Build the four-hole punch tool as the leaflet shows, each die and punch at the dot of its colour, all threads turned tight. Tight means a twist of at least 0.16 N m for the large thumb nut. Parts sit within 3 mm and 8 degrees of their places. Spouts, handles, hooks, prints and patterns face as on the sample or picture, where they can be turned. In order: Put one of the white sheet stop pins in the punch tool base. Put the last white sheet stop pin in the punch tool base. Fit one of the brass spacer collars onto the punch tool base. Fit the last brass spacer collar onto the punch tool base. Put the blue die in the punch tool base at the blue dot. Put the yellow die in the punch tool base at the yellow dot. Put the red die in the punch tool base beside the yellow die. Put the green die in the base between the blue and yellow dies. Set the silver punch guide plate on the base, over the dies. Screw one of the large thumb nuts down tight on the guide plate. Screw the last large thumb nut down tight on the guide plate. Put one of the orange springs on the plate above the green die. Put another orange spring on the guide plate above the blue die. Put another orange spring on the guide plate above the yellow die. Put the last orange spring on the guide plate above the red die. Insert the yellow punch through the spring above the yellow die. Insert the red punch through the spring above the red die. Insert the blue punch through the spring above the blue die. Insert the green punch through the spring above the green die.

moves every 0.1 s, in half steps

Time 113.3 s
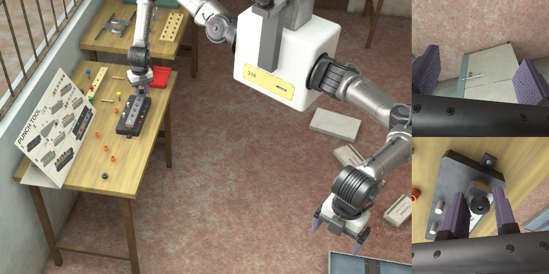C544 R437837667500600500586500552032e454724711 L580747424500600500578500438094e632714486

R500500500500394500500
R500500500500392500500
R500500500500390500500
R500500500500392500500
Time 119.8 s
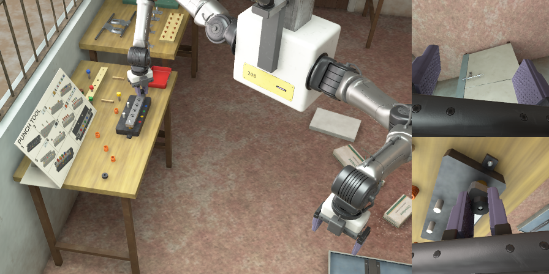C544 R437838667500600500591500541021e454725711 L580747424500600500578500438094e632714486

R502500501498562499500
R500500500500534500500
hold
hold
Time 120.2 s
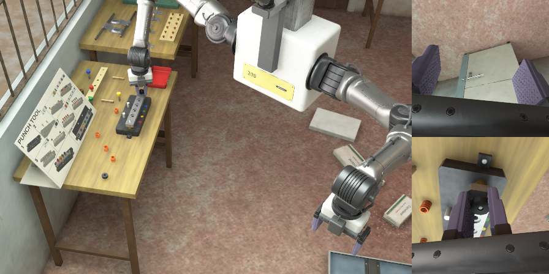C544 R437838667500600500598500521021e455725712 L580747424500600500578500438094e632714486

hold
R500500500500500500510
hold
hold
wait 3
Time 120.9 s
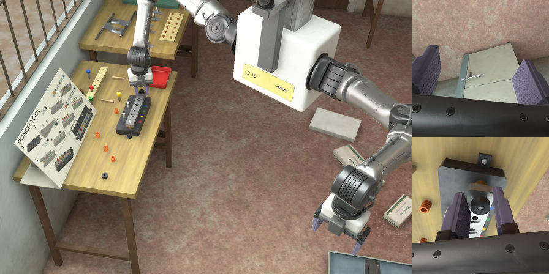C544 R437838667500600500598500521031e455725712 L580747424500600500578500438094e632714486

R500500500500486500500
R500500500500466500500
R500500500500440500500
R500500500500414500500
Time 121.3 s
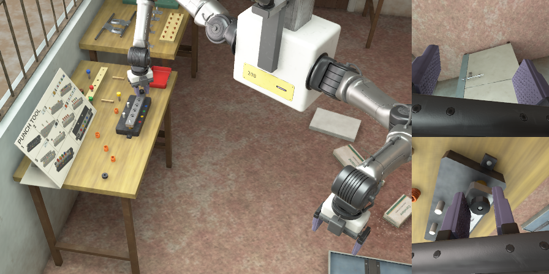C544 R437838667500600500585500552031e454725711 L580747424500600500578500438094e632714486

R500500500500398500500
R500500500500392500500
R500500500500392500500
R500498500500392500500
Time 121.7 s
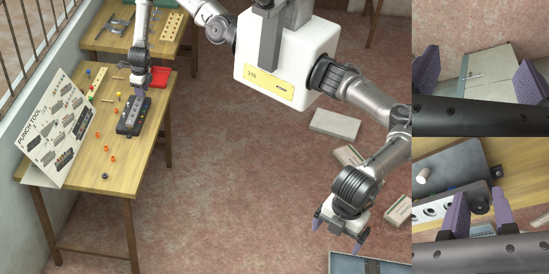C544 R437838667500600500522500597031e453723709 L580747424500600500578500438094e632714486

R500498500500392500500
R500500500500392500500
R500500500500392500500
R500500500500392500500
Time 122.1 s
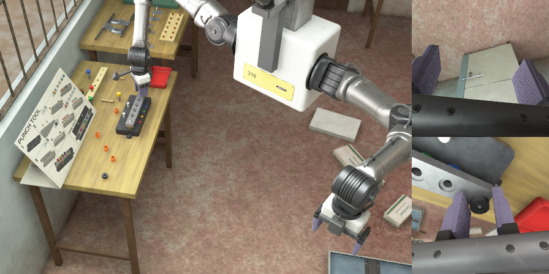C544 R437837667500600500445500583031e451721706 L580747424500600500578500438094e632714486

R500500500500392500500
R500500500500392500500
R500500500500392500500
R500500500500392500500
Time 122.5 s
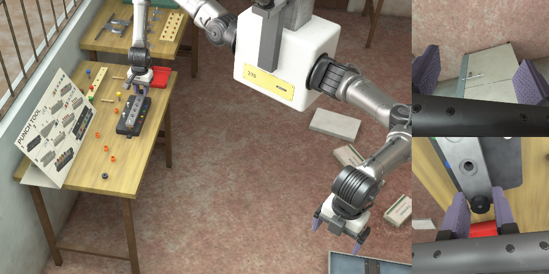C544 R437837667500600500402500518031e449719704 L580747424500600500578500438094e632714486

R500500500500392500500
R500500500500392500500
R500500500500392500500
R500500500500392500500
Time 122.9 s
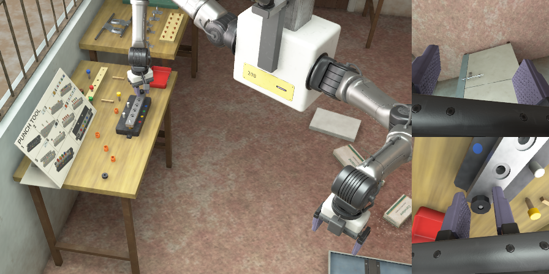C544 R437837667500600500419500441031e447717700 L580747424500600500578500438094e632714486

R500500500500392500500
R500500500500392500500
R500500500500392500500
R500500500500392500500
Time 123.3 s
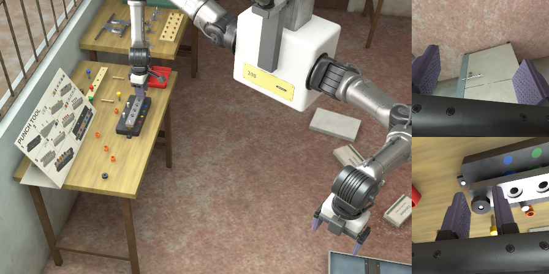C544 R437837667500600500487500401031e444714694 L580747424500600500578500438094e632714486

R500500500500394500500
R500500500500394500500
R500500500500392500500
R500500500500392500500
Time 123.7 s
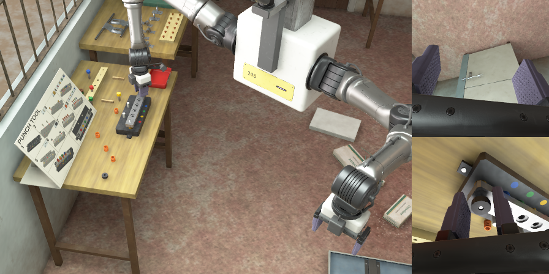C544 R437837667500600500554500416031e440712685 L580747424500600500578500438094e632714486

R500500500500404500500
R500500500500426500500
R500500500500454500500
hold
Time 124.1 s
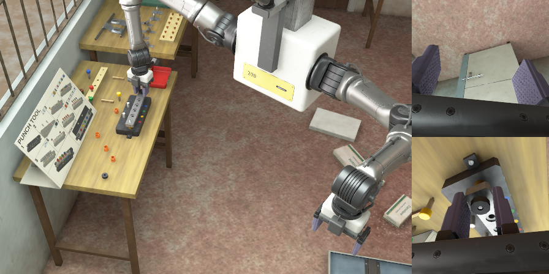C544 R437838667500600500592500460031e438710678 L580747424500600500578500438094e632714486

hold
R500500500500500500500
R500500500500500500469
hold
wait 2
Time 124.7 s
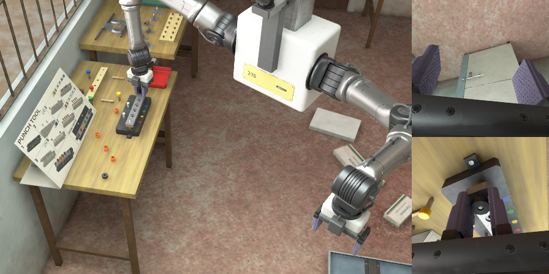C544 R437837667500600500592500460022e437710678 L580747424500600500578500438094e632714486

hold
hold
R500500500500512500500
R500500500500534500500
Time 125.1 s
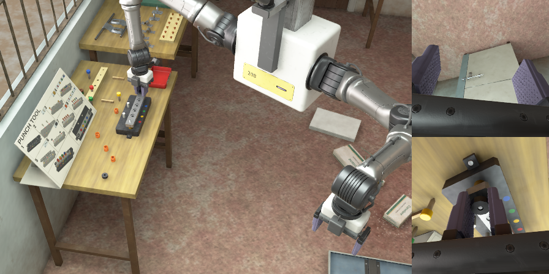C544 R437837667500600500589500454021e438710678 L580747424500600500578500438094e632714486

R500500500500560500500e507504519
R500500500500586500500
R500500500500602500500
R500500500500608500500
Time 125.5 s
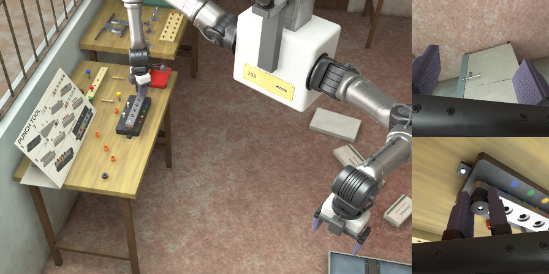C544 R437838667500600500542500409021e440712685 L580747424500600500578500438094e632714486

R500500500500608500500
R499500502500606500500
R499500502500608500500e515512534
R499500502500608500500
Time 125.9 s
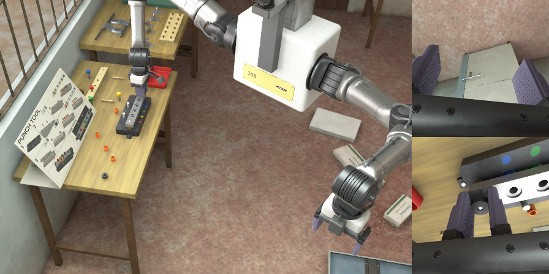C544 R437838667500600500463500407021e445715695 L580746424500600500578500438094e632714486

R499500502500608500500
R499500502500608500500
R499500502500606500500
R499500502500606500500
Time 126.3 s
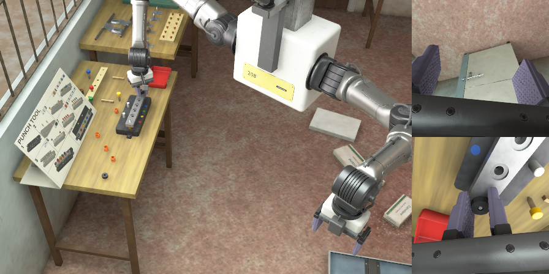C544 R437838667500600500407500462021e448718701 L580746424500600500578500438094e632714486

R499500502500608500500
R501500503500608500500
R501500503500608500500
R501500503500608500500
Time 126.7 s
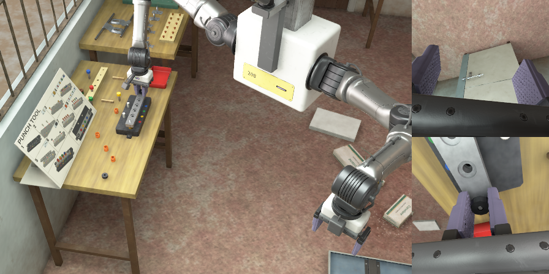C544 R437838667500600500409500541021e450720705 L580746424500600500578500438094e632714486

R501500503500608500500
R501500503500608500500
R501500503500608500500
R501500503500608500500
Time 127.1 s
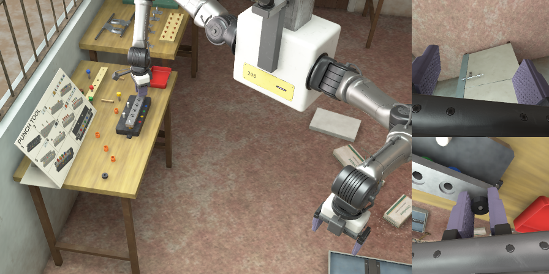C544 R437838667500600500467500594021e452722707 L580746424500600500578500438094e632714486

R501500503500608500500
R502500501500608500500
R502500501500608500500
R502500501500608500500
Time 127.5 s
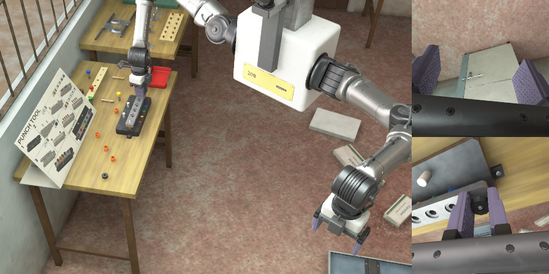C544 R437838667500600500545500589021e453724710 L580747424500600500578500438094e632714486

R502500501498606499500
R502500501498608499500
R502500501500596500500
R502500501500574500500
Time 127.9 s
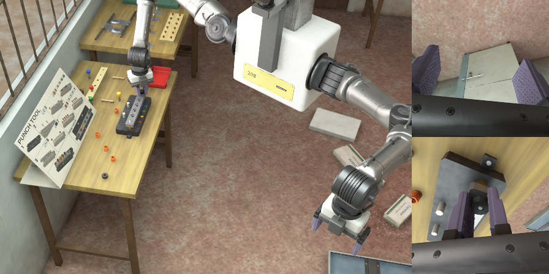C544 R437838667500600500593500536021e454725711 L580747424500600500578500438094e632714486

R500500500500548500500
hold
hold
R500500500500500500500
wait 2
R500500500500500500510
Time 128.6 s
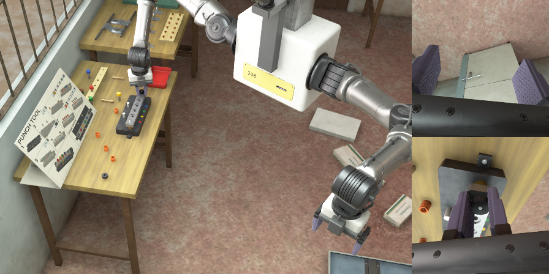C544 R437838667500600500598500521021e455726712 L580747424500600500578500438094e632714486

hold
hold
hold
hold
hold
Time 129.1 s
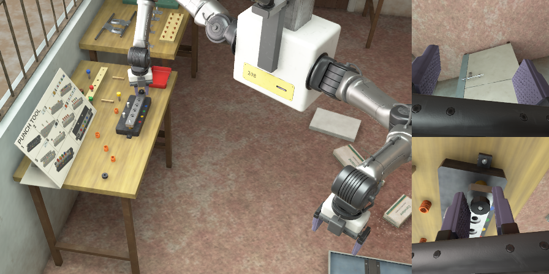C544 R437838667500600500598500521031e455726712 L580747424500600500578500438094e632714486

R500500500500488500500
R500500500500466500500
R500500500500440500500
R500500500500414500500
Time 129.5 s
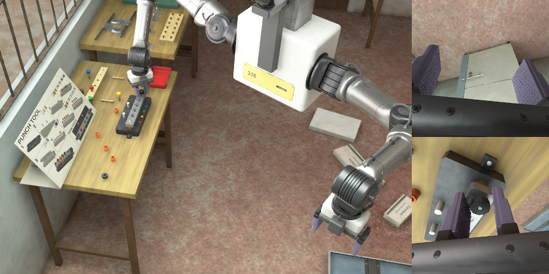C544 R437838667500600500590500544031e454725711 L580747424500600500578500438094e632714486

R500500500500398500500
R500500500500392500500
R500498500500392500500
R500498500500392500500
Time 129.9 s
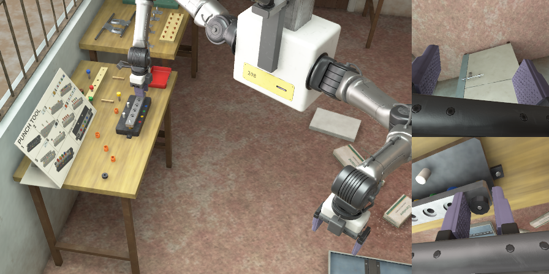C544 R437838667500600500522500598031e453723709 L580747424500600500578500438094e632714486

R500500500500392500500
R500500500500392500500
R500500500500392500500
R500500500500392500500
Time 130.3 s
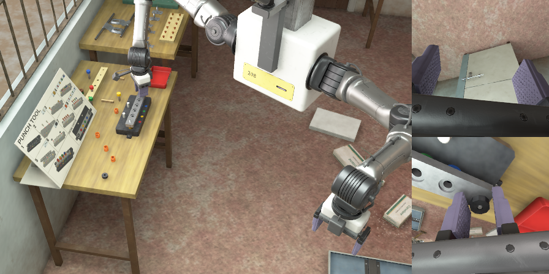C544 R437838667500600500445500583031e451721707 L580747424500600500578500438094e632714486

R500500500500392500500
R500500500500392500500
R500500500500392500500
R500500500500392500500
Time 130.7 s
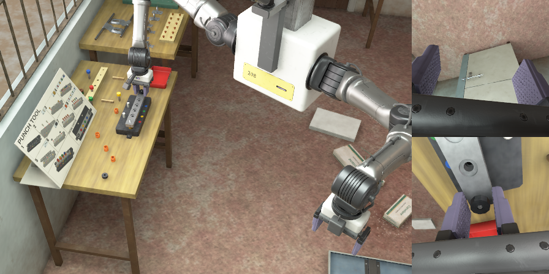C544 R437838667500600500402500518031e449720704 L580747424500600500578500438094e632714486

R500500500500392500500
R500500500500392500500
R500500500500392500500
R500500500500392500500
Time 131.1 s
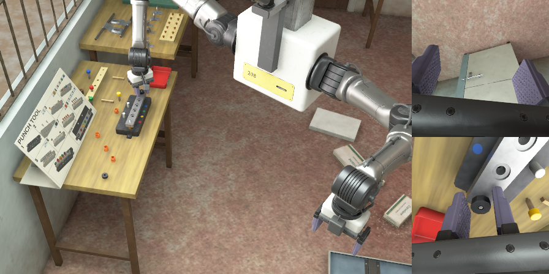C544 R437838667500600500419500441031e447718700 L580747424500600500578500438094e632714486

R500500500500392500500
R500500500500392500500
R500500500500394500500
R500500500500392500500
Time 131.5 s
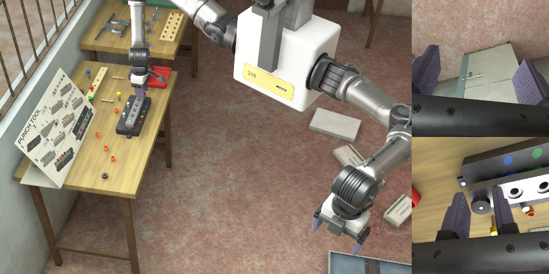C544 R437838667500600500487500401031e444715695 L580747424500600500578500438094e632714486

R500500500500392500500
R500500500500392500500
R500500500500392500500
R500500500500392500500
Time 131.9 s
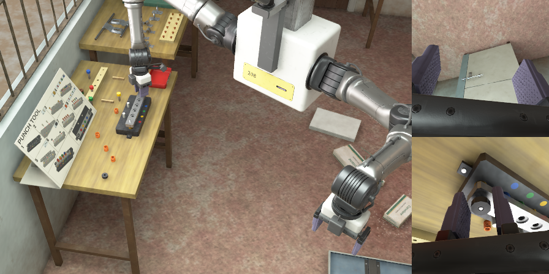C544 R437838667500600500563500422031e440712686 L580747424500600500578500438094e632714486

R500500500500406500500
R500500500500428500500
R500500500500454500500
R500500500500480500500
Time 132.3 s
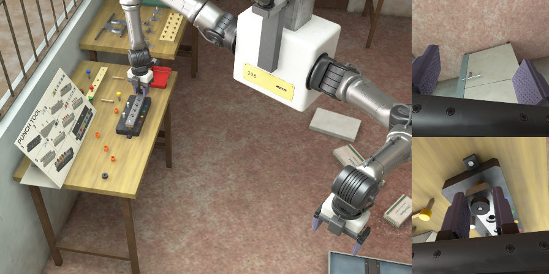C544 R437838667500600500592500460031e438711680 L580747424500600500578500438094e632714486

hold
hold
R500500500500500500469
hold
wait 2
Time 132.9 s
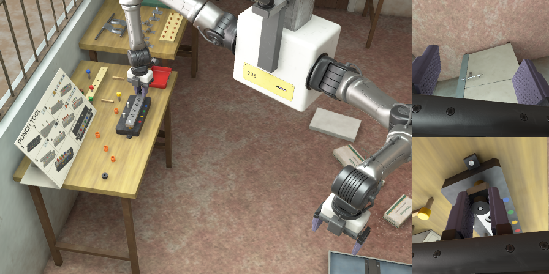C544 R437838667500600500592500460022e438711679 L580747424500600500578500438094e632714486

hold
hold
R500500500500514500500
R500500500500534500500
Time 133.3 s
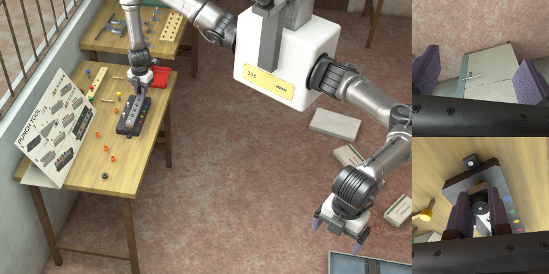C544 R437838667500600500589500454022e438711680 L580747424500600500578500438094e632714486

R500500500500560500500
R500500500500586500500
R500500500500602500500e517510543
R500500500500608500500
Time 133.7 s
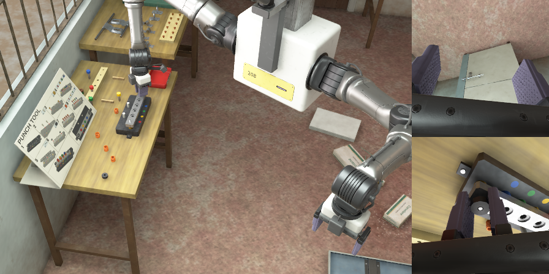C544 R437838667500600500542500409022e441712687 L580747424500600500578500438094e632714486

R499500502500608500500
R499498502500606500500
R499498502500606500500
R499498502500608500500
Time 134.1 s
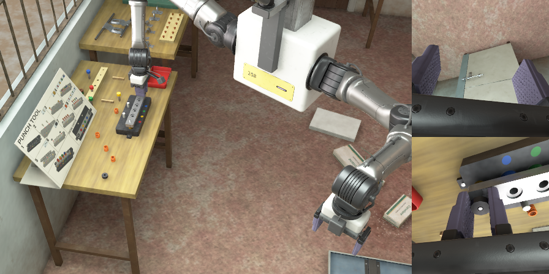C544 R437838667500600500463500407022e445716697 L580746424500600500578500438094e632714486

R499500502500608500500
R499500502500608500500
R499500502500606500500
R499500502500608500500
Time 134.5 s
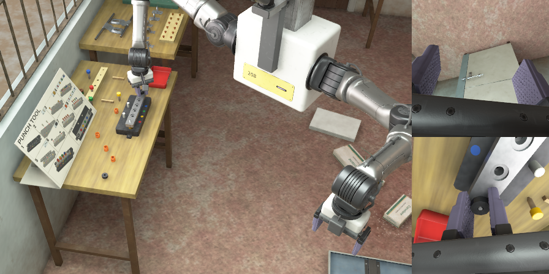C544 R437838667500600500412500453022e448719702 L580746424500600500578500438094e632714486

R499500502500608500500
R501500503500608500500
R501498503498608499500
R501500503498608499500
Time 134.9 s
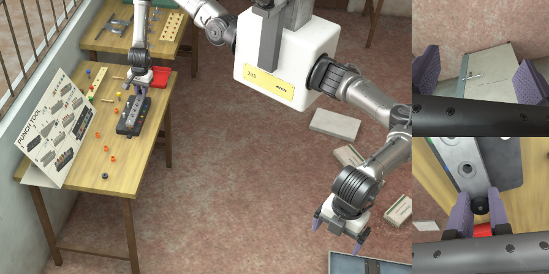C544 R437838667500600500409500541022e450721705 L580746424500600500578500438094e632714486

R501500503500608500500
R501500503501608498500
R501500503501608498500
R501498503500608500500
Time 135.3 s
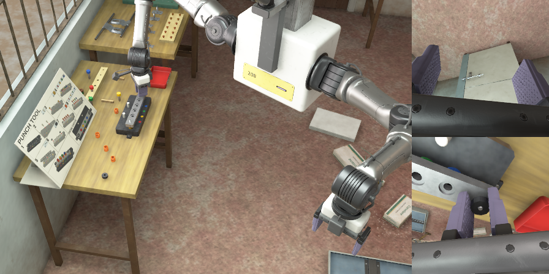C544 R437838667500600500457500590022e452723708 L580746424500600500578500438094e632714486

R501498503500608500500
R502498501500608500500
R502500501500608500500
R502500501500608500500
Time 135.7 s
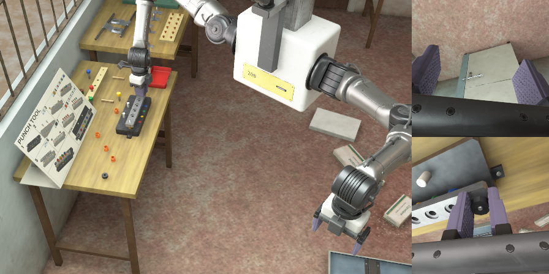C544 R437838667500600500545500589022e453724710 L580747424500600500578500438094e632714486

R502500501498608499500
R502498501498608499500
R502498501498596499500
R502498501500574500500
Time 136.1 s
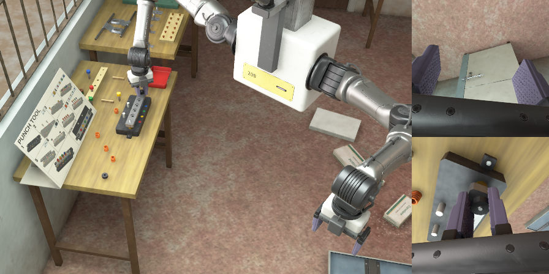C544 R437838667500600500594500535022e454726712 L580747424500600500578500438094e632714486

R500498500500546500500
R500498500500520500500
hold
hold
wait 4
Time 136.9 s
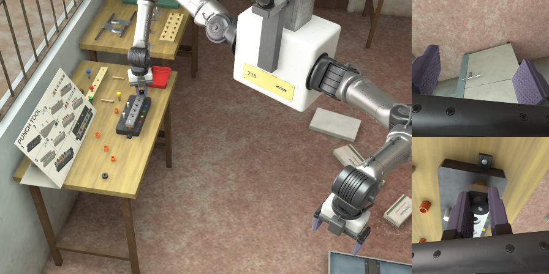C544 R437838667500600500598500522022e455726712 L580747424500600500578500438094e632714486

hold
R500498500500500500510
hold
hold
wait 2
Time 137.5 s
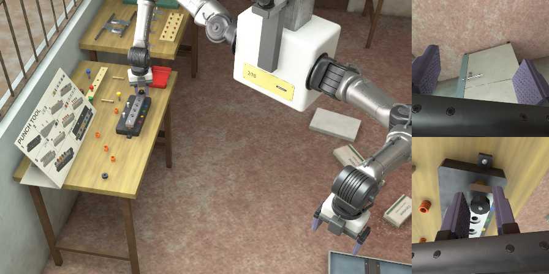C544 R437838667500600500598500522032e455726712 L580747424500600500578500438094e632714486

hold
R500500500500488500500
R500500500500466500500
R500500500500440500500
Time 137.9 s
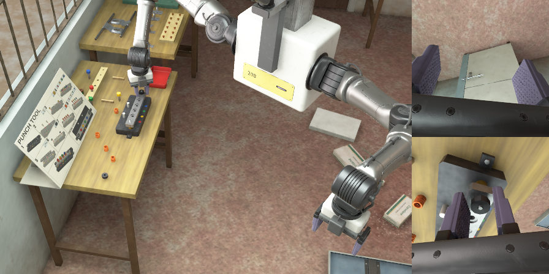C544 R437838667500600500592500538032e455726712 L580747424500600500578500438094e632714486

R502500501500414500500
R502500501500398500500
R500498500500392500500
R500500500500392500500
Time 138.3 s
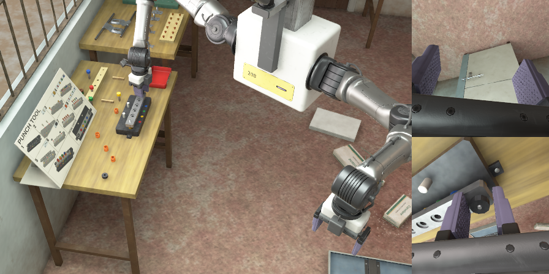C544 R437838667500600500541500591032e453724710 L580747424500600500578500438094e632714486

R500500500500392500500
R500500500500392500500
R500500500500392500500
R500500500500392500500
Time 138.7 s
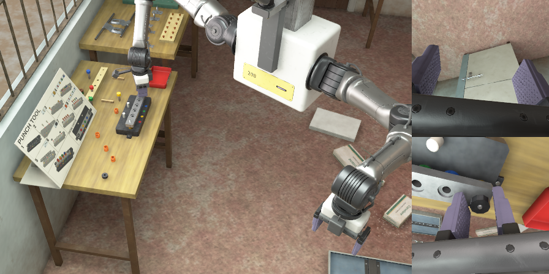C544 R437838667500600500462500593032e452722708 L580747424500600500578500438094e632714486

R500500500500394500500
R500500500500392500500
R500500500500392500500
R500500500500392500500
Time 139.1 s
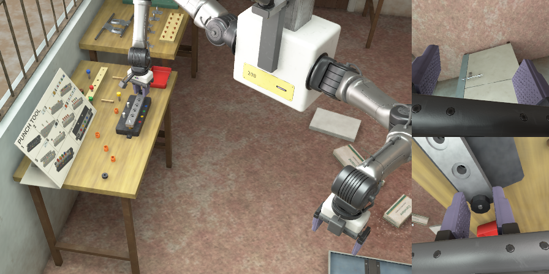C544 R437838667500600501407500537032e450721705 L580747424500600500578500438094e632714486

R500500500500392500500
R500500500500392500500
R500500500500392500500
R500500500500392500500
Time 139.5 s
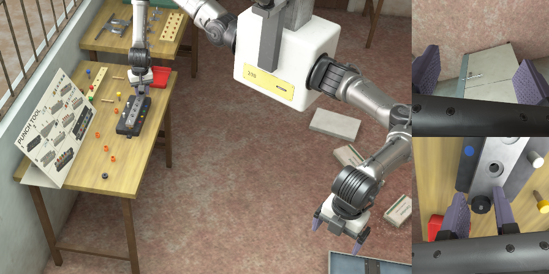C544 R437838667500600500409500458032e448719702 L580747424500600500578500438094e632714486

R500500500500392500500
R500498500500394500500
R500500500500394500500
R500500500500392500500
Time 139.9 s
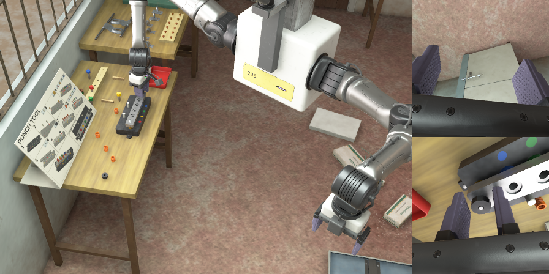C544 R437838667500600500467500406032e446716697 L580747424500600500578500438094e632714486

R500500500500392500500
R500500500500392500500
R500500500500392500500
R500500500500392500500
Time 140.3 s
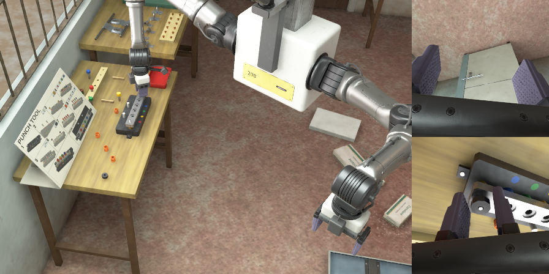C544 R437838667500600500546500411032e442713690 L580747424500600500578500438094e632714486

R500500500500394500500
R500500500500406500500
R500500500500426500500
R500500500500454500500
